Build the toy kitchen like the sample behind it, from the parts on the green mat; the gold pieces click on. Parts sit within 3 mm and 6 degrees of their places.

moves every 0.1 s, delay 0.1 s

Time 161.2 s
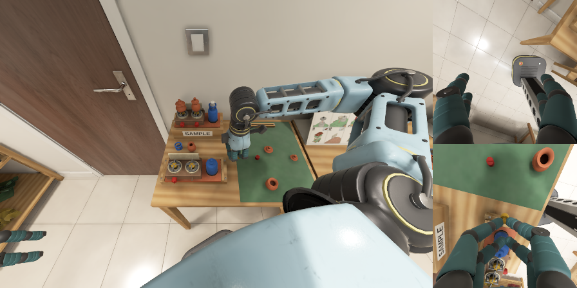C553 R511608322501600501526500403002t518491631i519509631m481507630r481495630e587544321 L399584245500600500588500547112t519566631i519434631m481434631r481566631e385556175 E472553

R441483493e440483527
R447493494e445487520
R460503495
R476513497
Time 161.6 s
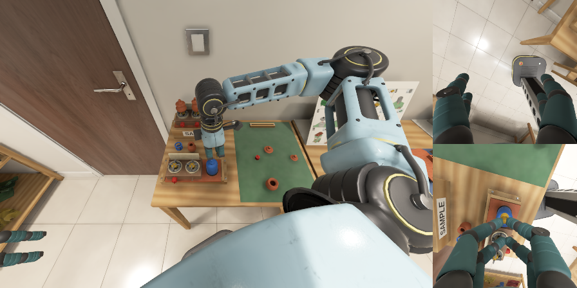C553 R493605320501600500526500403002t518491631i519509631m481507630r481495630e568540329 L399584245500600500588500547112t519566631i519434631m481434631r481566631e385556175 E472553

R490515498
hold
hold
R501501500
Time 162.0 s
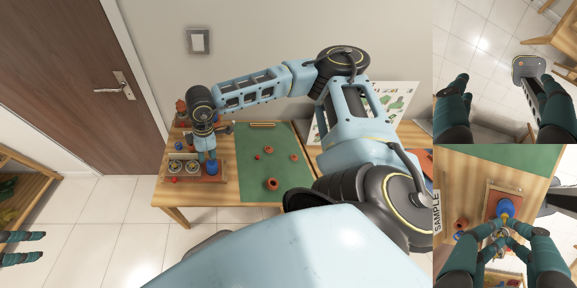C553 R490608319500600500526500403002t518491631i519509631m481507630r481495630e565541330 L399583245500600500588500547112t519566631i519434631m481434631r481566631e385556175 E472553

hold
hold
R502501499499500502500
R503503499499500504500
hold
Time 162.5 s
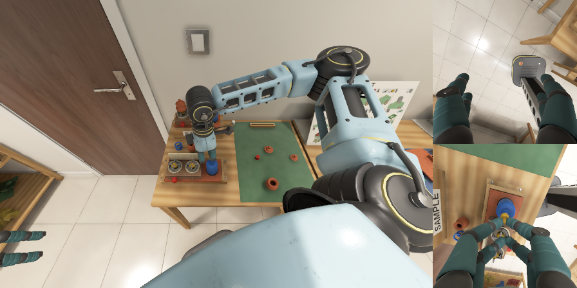C553 R490609320498600499526500403002t518491631i519509631m481507630r481495630e566541330 L399583245500600500588500547112t519566631i519434631m481434631r481566631e385556175 E472553

R502503499
R501505499
R501508499
R501507499
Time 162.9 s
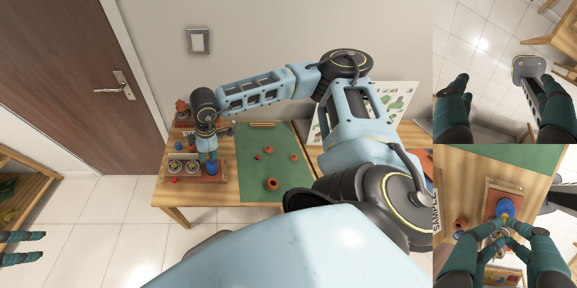C553 R491611319497600499526500403002t518491631i519509631m481507630r481495630e567542330 L399583245500600500588500547112t519566631i519434631m481434631r481566631e385556175 E472553

hold
hold
hold
Rt500509496i500487494m500490495r500510495
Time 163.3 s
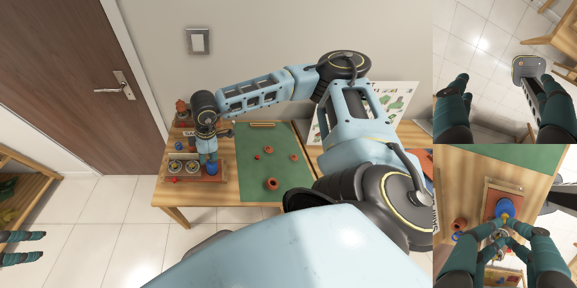C553 R491611320497600499526500403002t518491631i519509631m481507630r481495630e567543330 L399583245500600500588500547112t519566631i519434631m481434631r481566631e385556176 E472553

Rt500518491i500474485m500477487r500523486
R501503500t500526483i500463472m500466474r500534473
R501505500t500528481i500460467m500463470r500537469
R501508500t500527482
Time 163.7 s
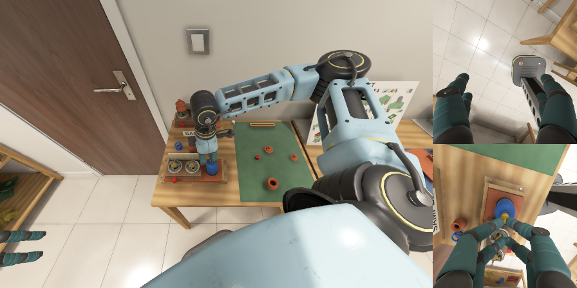C553 R491612320497600499526500403000t518493630i519508631m481505630r481496630e567543330 L399583245500600500588500547112t519566631i519434631m481434631r481566631e385556176 E472553

R501509500t500526484i500460468
R501509500
R501508500
R502505500
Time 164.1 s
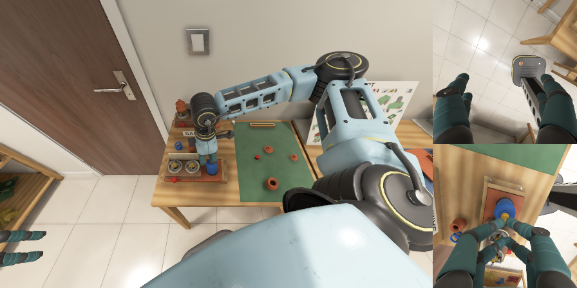C553 R490613320497600499526500403000t518493630i519508631m481505630r481496630e566543330 L399584246500600500588500547112t519566631i519434631m481434631r481566631e385556176 E472553

R502502500t501527483
R502501500
hold
hold
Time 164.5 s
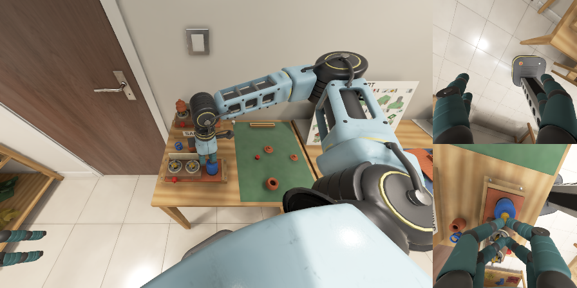C553 R490613320497600499526500403000t519493630i519508631m481505630r481496630e567543330 L399584245500600500588500547112t519566631i519434631m481434631r481566631e385556176 E472553

hold
R502501500t499522487i500466477m500470478r500531477
Rt500509496i500486493m500487493r500513493
Rt500499500i500501500m500501500r500499500
